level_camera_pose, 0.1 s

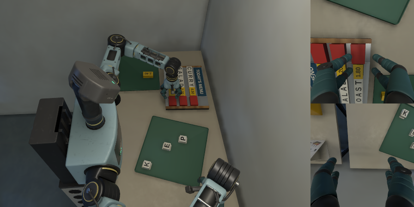R 183 860 245, 0 100 0, -8 0 100, 112, tips 19 -66 131, 19 66 131, -19 66 131, -19 -66 131. L 90 1081 880, 1 100 0, -100 1 -2, 45, tips 19 30 130, 19 -31 131, -19 -31 131, -19 31 131. Base. Camera 1162, 0 80 60, 100 0 0
R546715311500600500492500600112t500500500i500500500m500500500r500500500 L523770470501600500400501498045t500500500i500500500m500500500r500500500 B500500500

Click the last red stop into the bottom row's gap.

L512763474500600500400500498046
